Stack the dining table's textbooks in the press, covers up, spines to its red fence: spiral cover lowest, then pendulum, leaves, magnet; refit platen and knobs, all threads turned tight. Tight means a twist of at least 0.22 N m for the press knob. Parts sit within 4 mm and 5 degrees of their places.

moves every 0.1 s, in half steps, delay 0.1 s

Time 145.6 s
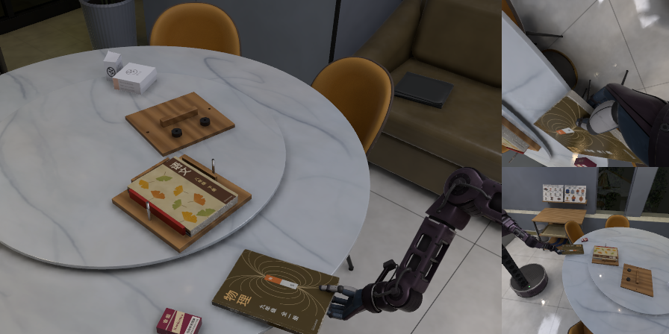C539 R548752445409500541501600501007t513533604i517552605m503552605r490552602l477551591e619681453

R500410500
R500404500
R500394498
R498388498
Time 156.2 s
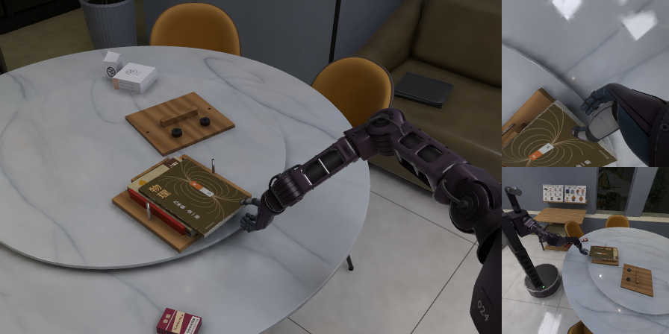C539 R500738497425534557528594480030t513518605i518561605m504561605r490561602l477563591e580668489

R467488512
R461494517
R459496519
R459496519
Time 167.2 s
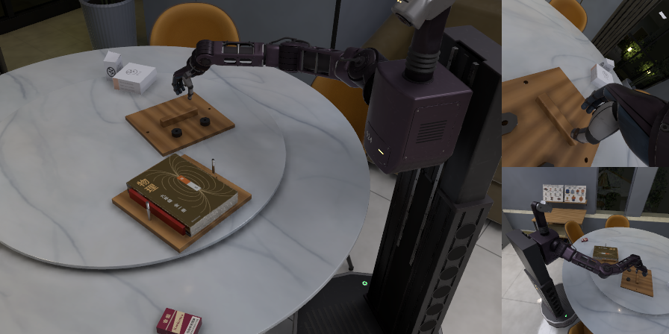C539 R446728621500600499423501564037t513515605i517564605m504564605r490564602l477566592e532681599

R488514495
hold
R502498500
hold
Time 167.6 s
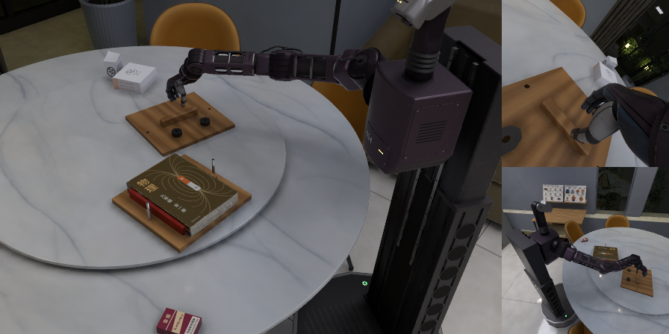C539 R442732620501600500425500566037t513515605i517564605m504564605r490564602l477566592e527684593

hold
R502508496
R502520496
R502538496
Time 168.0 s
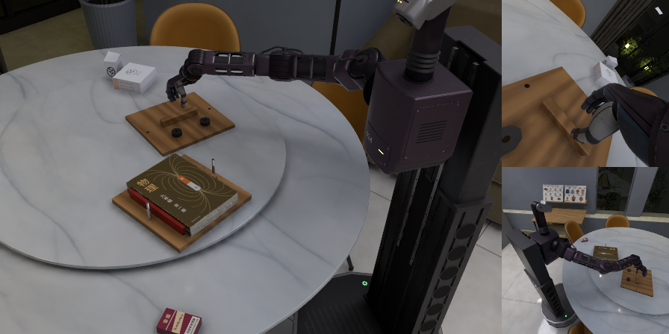C539 R442733619500600500425500566037t513515605i517564605m504564605r490564602l477566592e527684593

R504550496
R504552498
R502544498
R502528498
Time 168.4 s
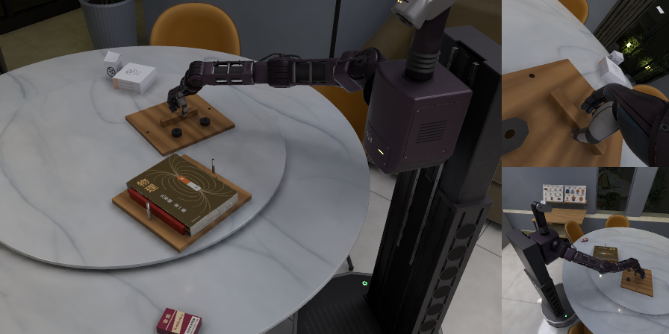C539 R442744619501600500425500566037t513515605i517564605m504564605r490564602l477566592e526687590

R502516498
hold
hold
R502498498
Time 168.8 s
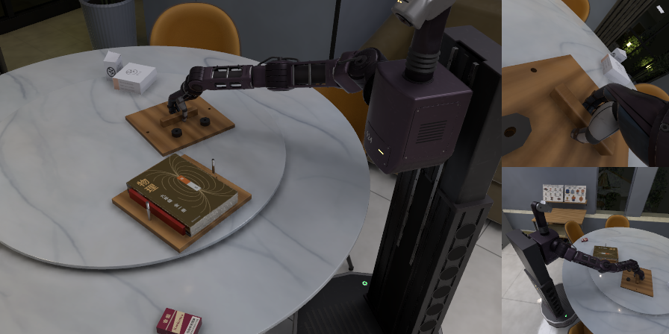C539 R442747619500600500425500567037t513515605i517564605m504564605r490564602l477566592e525689588

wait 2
Rt500507500i500495500m500495500r500495500l500497500
hold
Rt500507500i500495500m500495500r500495500l500497500
Rt500506500i500495500m500495500r500495500l500496500
Rt500505500i500495500m500495500r500495500
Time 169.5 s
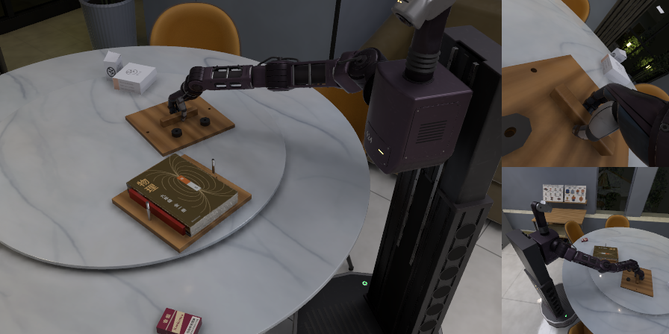C539 R442747619500600500425500566026t513521605i517559605m504560605r490559602l477563592e525689588

Rt500500499i500495500m500495500r500495500l500496500
Ri501500500m500495500r500495500l500495500
Rm500495500r500495500l500495500
Rm500495500r500495500l500494500
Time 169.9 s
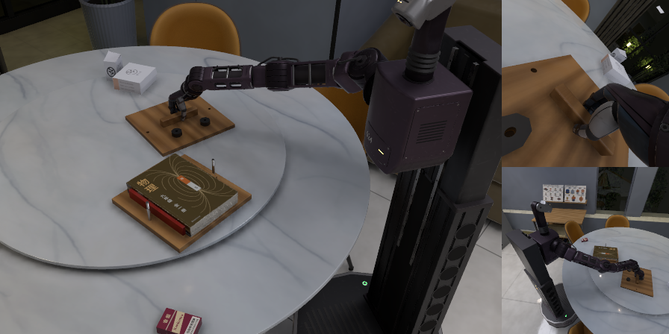C539 R442747619500600500425500567021t513521605i518556606m504554605r490553602l477558592e525689588

Rt501515496i499491498m500497498l500494500
Rt503529489i499483495m500493496
Rt505538480i499478491m500490494r500494497
R504494498t504537481m500489495r500493497
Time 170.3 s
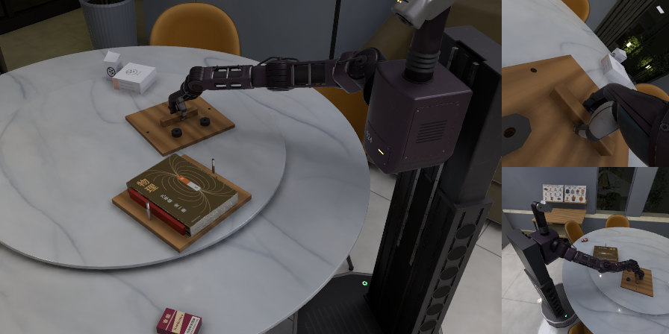C539 R442747619500600500425500566017t513524604i518554605m504552605r490550603l477551592e525689588

R502488498i498478491m500488495l500498500
R502478496
R502464496t501538480m501490496
R504452500
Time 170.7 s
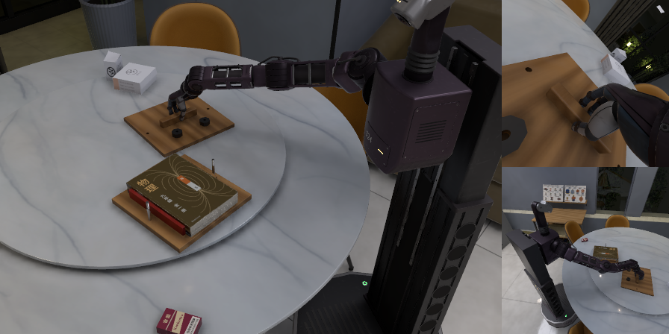C539 R442746619501600500425500567016t516523604i526552605m503550605r489549602l477549592e525689588

R504440500
R504434498
R504428498i491481491m500491496r502493497l502499499
R504426498
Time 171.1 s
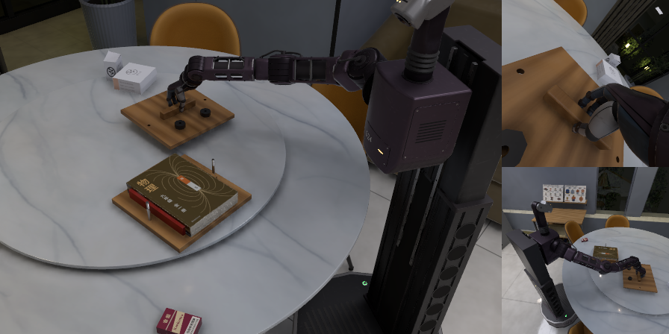C539 R442736619500600500425500566016t514522605i526550605m504550605r489550602l477549592e527685592

R504424498
R504432498i503482493l499499500
R504452498i504481492m502490495r500497499
R504468498t498536480i503478491
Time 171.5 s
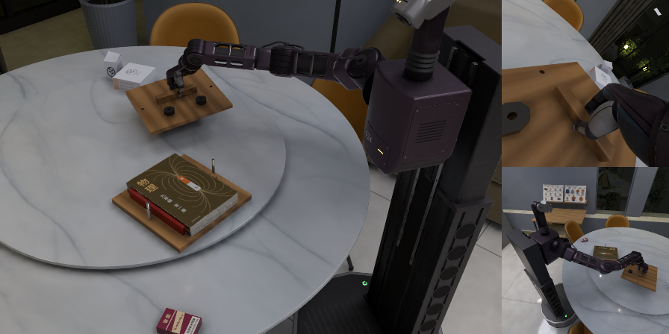C539 R442723619500600500425500567014t518525604i513554605m502550605r490546601l478548591e528681595

hold
hold
Rt497536480i500477490r500495498
hold
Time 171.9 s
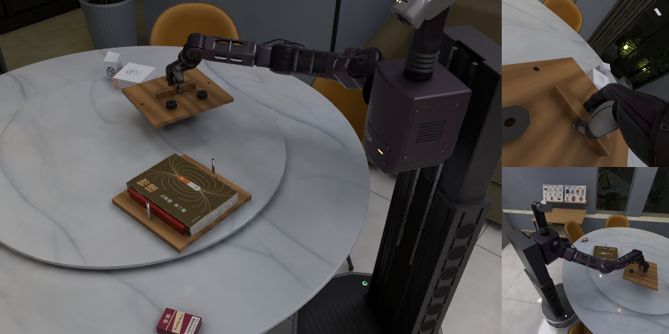C539 R442720619500600500425500566015t517525604i516554606m504552605r490548602l477548592e528680596

hold
hold
Ri496481492m499490496r501493497l501498499
R506492498
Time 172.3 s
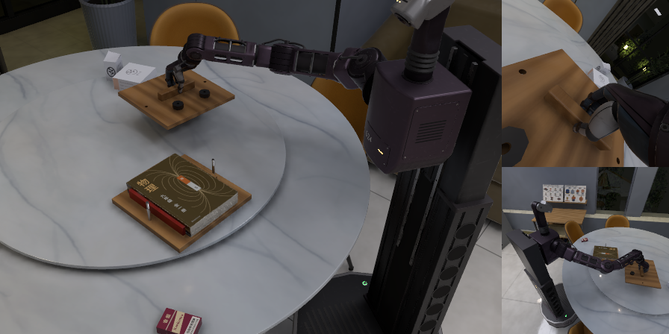C539 R442720619500600500425500566016t513523604i521551605m505551605r489550602l476549592e528680596

hold
hold
R504492498
Ri494481491l502498499
